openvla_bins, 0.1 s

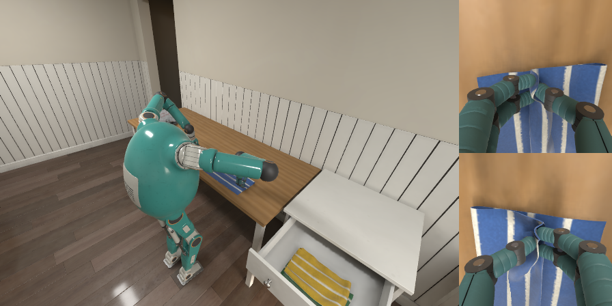R 89 204 1268, 10 77 64, -62 55 -56, 0, tips 0 -7 143, 12 9 145, -12 9 145. L -274 3 1562, 11 76 64, 77 -47 44, 0, tips 0 7 144, 12 -8 145, -12 -7 146. Base. Camera 1666, 5 -85 -52

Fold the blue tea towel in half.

129 128 128 128 128 128 0 128 128 128 128 128 128 128 128 128 129 128 128 128 128 128 0 128 128 128 128 128 128 128 128 128 128 128 128
